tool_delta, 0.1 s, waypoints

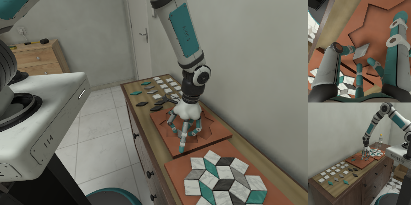R 93 448 437, -12 99 -1, 99 12 9, 45, tips 0 -31 146, 106 -35 135, 18 25 147, -18 25 147, -108 -35 134. Base. Camera 1315, -4 57 82, 100 6 0

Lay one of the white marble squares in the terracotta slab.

R500498483492500500514t500494501i503499498m504506500r496506501l495499496 B500500500
